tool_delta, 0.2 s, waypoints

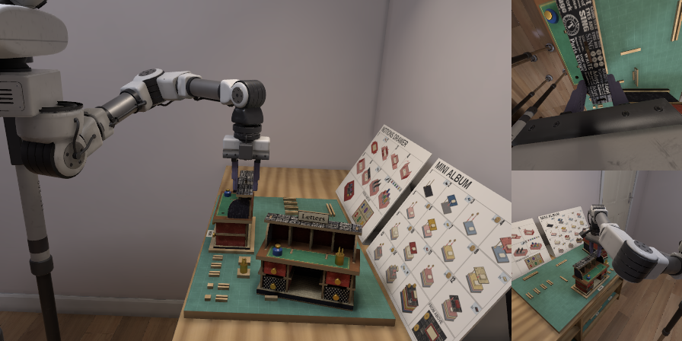R -14 325 942, 0 100 0, 100 0 -3, 39. Base. Camera 506, 1 29 96, 100 -3 0

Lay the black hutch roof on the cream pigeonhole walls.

R501500503499501500461
